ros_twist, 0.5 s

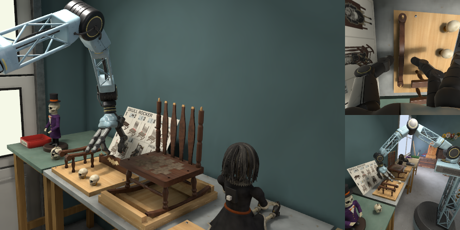R 701 347 96, -1 -26 -97, -98 -17 5, 43, tips 0 -34 176, 30 125 157, 0 33 178, -30 124 157. Camera 107 -1022 589, 55 81 -21, 83 -55 4

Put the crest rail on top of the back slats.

twist: {linear: {x: 0.000, y: -0.001, z: -0.066}, angular: {x: 0.00, y: 0.00, z: 0.00}}
gripper: {position: 0.032}
thumb: {thumb_x: 0.000, thumb_y: 0.014, thumb_z: 0.000}
index: {index_x: 0.000, index_y: 0.000, index_z: 0.000}
middle: {middle_x: 0.000, middle_y: -0.012, middle_z: -0.001}
ring: {ring_x: 0.000, ring_y: 0.000, ring_z: 0.000}
